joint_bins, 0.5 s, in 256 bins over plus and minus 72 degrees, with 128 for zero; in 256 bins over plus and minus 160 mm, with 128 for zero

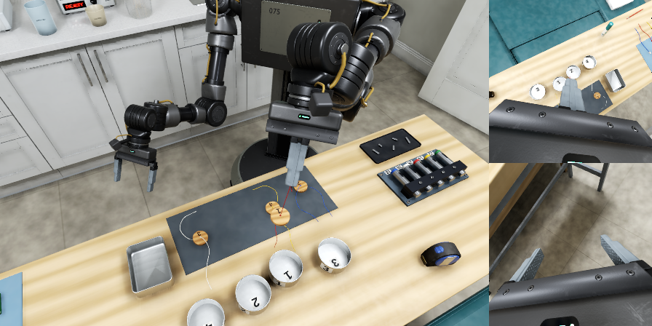R joints 29 -4 27 98 -28 -90 1, 647 -353 763, 59 0 -81, 0 -100 0, 110. L joints 83 -10 4 59 -33 -112 39, 760 149 1138, 55 4 -83, 7 -100 0, 0. Torso joints 623. Camera 1094 185 1555, -61 -22 -76, -34 94 0

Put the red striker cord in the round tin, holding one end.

128 128 128 128 128 128 128 255 131 132 129 120 128 135 125 0 128
